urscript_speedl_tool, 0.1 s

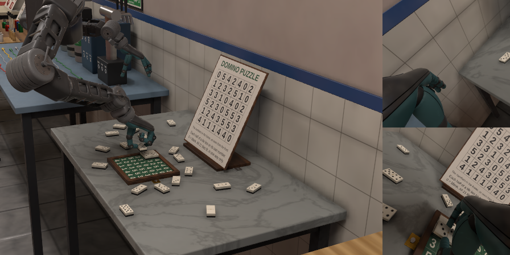R -161 712 1757, -1 100 -1, 90 1 44, 11, tips 18 28 107, 18 64 108, 7 45 63, -10 43 56. L -237 600 2364, 0 100 0, -99 0 -15, 96, tips 15 12 123, 21 -106 124, 4 -106 125, -13 -107 122. Camera 755, 1 34 94, 100 -2 0

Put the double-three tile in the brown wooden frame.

speedl(in_tool([-0.020, -0.037, 0.025, -0.04, -0.01, -0.08]), a=5) # right
rq_move(255) # right
set_thumb([0.000, 0.000, 0.000]) # right
set_index([0.000, 0.000, 0.000]) # right
set_middle([0.000, 0.000, 0.000]) # right
set_ring([0.000, 0.000, 0.000]) # right
speedl(in_tool([0.000, 0.000, 0.000, 0.00, 0.00, 0.00]), a=5) # left
rq_move(0) # left
set_thumb([0.000, 0.000, 0.000]) # left
set_index([0.000, 0.000, 0.000]) # left
set_middle([0.000, 0.000, 0.000]) # left
set_ring([0.000, 0.000, 0.000]) # left
